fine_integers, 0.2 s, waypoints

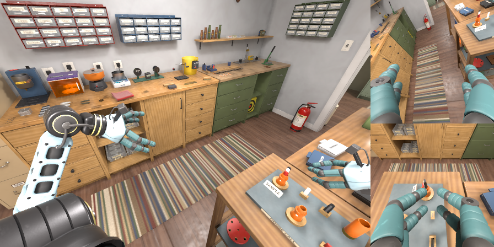R 655 -123 1018, 29 67 -68, 92 -39 0, 16, tips 19 -16 131, 19 16 131, -19 16 131, -19 -16 131. L 368 412 1132, 81 -20 -55, -44 -83 -35, 112, tips 19 66 131, 19 -66 131, -19 -66 131, -19 66 131. Base. Camera 124 53 1446, 66 49 -57, 59 -81 0
65514,-12267,101810,-21097,-14074,-9229,1597,1857,-1624,13087,1857,1594,13122,-1857,1594,13122,-1857,-1645,13139,36801,41184,113250,-25381,8904,-14441,11170,1857,6612,13103,1857,-6615,13101,-1857,-6615,13101,-1857,6615,13100,0,0,0

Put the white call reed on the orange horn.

65429,-12593,98747,-21182,-13994,-9247,1590,1857,-1554,13131,1857,1649,13146,-1857,1649,13146,-1857,-1647,13146,36783,41185,113255,-25364,8909,-14443,11170,1856,6612,13103,1857,-6616,13100,-1857,-6616,13100,-1857,6615,13100,-24,-19,-2
